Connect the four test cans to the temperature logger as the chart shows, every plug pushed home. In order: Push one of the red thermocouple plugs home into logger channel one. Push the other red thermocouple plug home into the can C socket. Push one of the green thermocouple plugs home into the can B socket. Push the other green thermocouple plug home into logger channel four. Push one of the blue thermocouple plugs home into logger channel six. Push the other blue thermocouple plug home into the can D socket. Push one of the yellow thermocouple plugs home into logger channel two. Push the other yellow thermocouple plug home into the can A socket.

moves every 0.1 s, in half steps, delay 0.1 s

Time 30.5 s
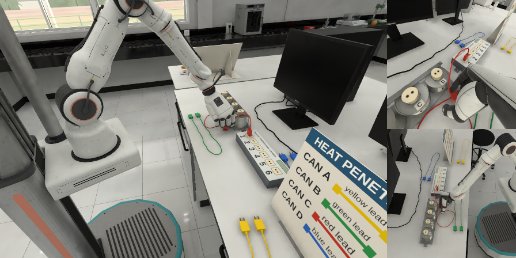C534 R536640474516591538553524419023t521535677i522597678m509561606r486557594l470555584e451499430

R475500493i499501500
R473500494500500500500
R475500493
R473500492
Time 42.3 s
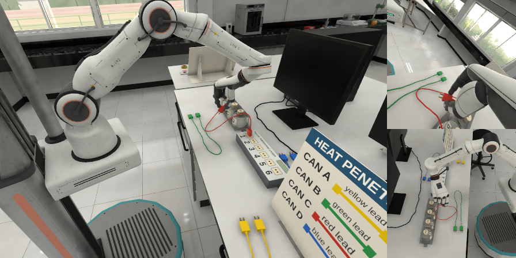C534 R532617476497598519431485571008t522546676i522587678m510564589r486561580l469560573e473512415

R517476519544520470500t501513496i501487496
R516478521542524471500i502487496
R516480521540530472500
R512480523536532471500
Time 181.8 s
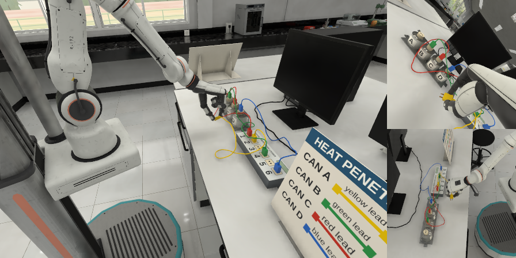C534 R522617459525596485584486552007t523548676i522588678m510564589r486561579l469559572e425482406

R488482603484448483500
R491484604483448481500
R492484602483450477500
R494484601484450474500
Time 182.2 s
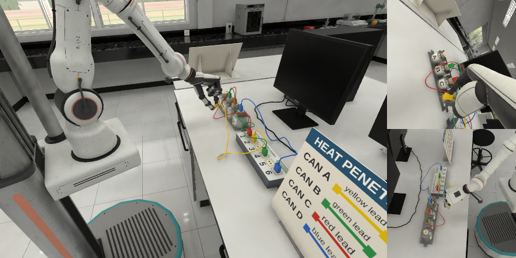C534 R521614479542589483560487579007t523548676i522588678m510564589r486561579l469559572e427483411

R496484602484450472500
R498486599485452471500
R502486600488452468500
R506488598490454467500
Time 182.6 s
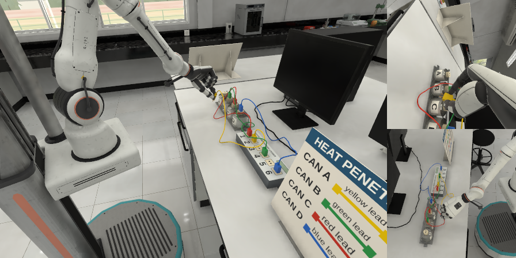C534 R522611504568573492520492598007t523548676i522588678m510564589r486561579l469559572e431487421

R511490596490456467500
R517494589493460468500
R525496578495464474500
R531500565497470479500
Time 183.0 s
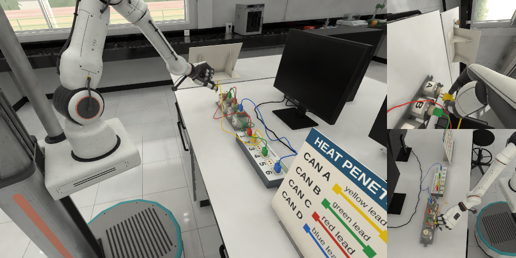C534 R526609525583555509489500599007t523548676i522588678m510564589r486561579l469559572e436493431

R538504547500480485500
R539508529502488490500
R531508515
R520506506
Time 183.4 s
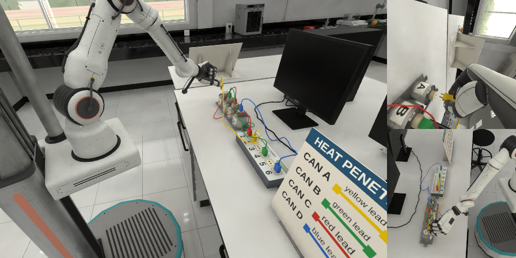C534 R533610533586549517479502598007t523548676i522588678m510564589r486561579l469559572e442498436

R512502501t502511497i502488497m500500499
R505498498t501507498i501492498
R503498497t501505498i501494498m500500501
Rr500500501l501500501
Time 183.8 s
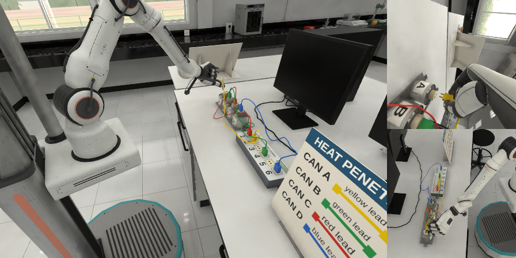C534 R535611533586549518479501598008t523547676i522588678m510564589r486561579l469559572e444499436

hold
Rt500507499m500500501
hold
hold
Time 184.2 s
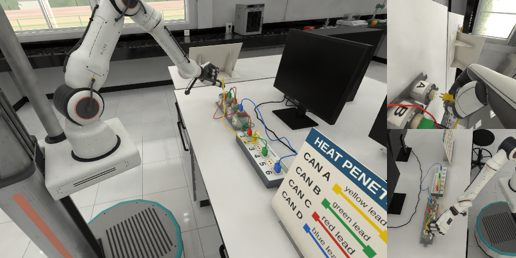C534 R535611534586549518479501598008t523546676i522588678m510564590r486561581l469559573e444499436

hold
hold
R500496496
hold
hold
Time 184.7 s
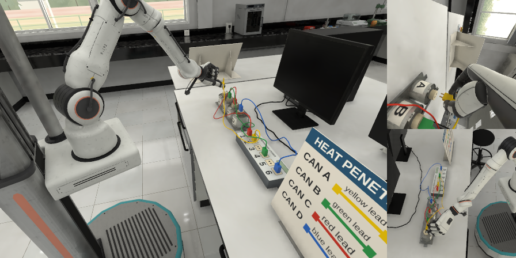C534 R535611533586549518479501598008t523547677i522589678m510564590r486561581l469559573e444499436

R499498498
R504502500495500502500t500508498i501492498
R516508502486504504500
R516512502486504504500t500509497i501491498m499500499r499500499
R506510499t500511497i501489497l500500499
